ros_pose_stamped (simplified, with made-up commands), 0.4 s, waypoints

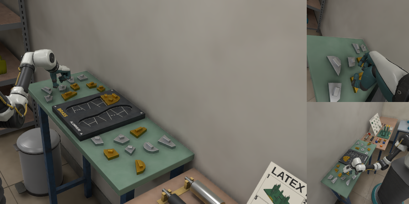R 572 -276 54, 5 -7 -100, 97 -23 7, 14, tips 18 26 107, 17 67 108, 6 44 74, -10 40 66, -22 39 59. Base. Camera -869 -707 829, 87 -2 -50, 2 -100 7
pose: {position: {x: 0.5721, y: -0.2764, z: 0.0543}, orientation: {x: 0.784, y: 0.619, z: -0.002, w: 0.044}}
gripper: {position: 0.0143}
thumb: {thumb_x: 0.0177, thumb_y: 0.0262, thumb_z: 0.1066}
index: {index_x: 0.0175, index_y: 0.0671, index_z: 0.1081}
middle: {middle_x: 0.0063, middle_y: 0.0439, middle_z: 0.0743}
ring: {ring_x: -0.0098, ring_y: 0.0399, ring_z: 0.0658}
little: {little_x: -0.0215, little_y: 0.0395, little_z: 0.0594}
base: {forward: 0.0000, left: 0.0000, turn_left: 0.000}

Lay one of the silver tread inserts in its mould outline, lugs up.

pose: {position: {x: 0.5888, y: -0.2135, z: 0.0384}, orientation: {x: 0.869, y: 0.493, z: 0.016, w: 0.028}}
gripper: {position: 0.0145}
thumb: {thumb_x: 0.0179, thumb_y: 0.0255, thumb_z: 0.1063}
index: {index_x: 0.0177, index_y: 0.0673, index_z: 0.1073}
middle: {middle_x: 0.0063, middle_y: 0.0441, middle_z: 0.0737}
ring: {ring_x: -0.0098, ring_y: 0.0401, ring_z: 0.0656}
little: {little_x: -0.0214, little_y: 0.0398, little_z: 0.0592}
base: {forward: -0.0001, left: 0.0000, turn_left: 0.000}
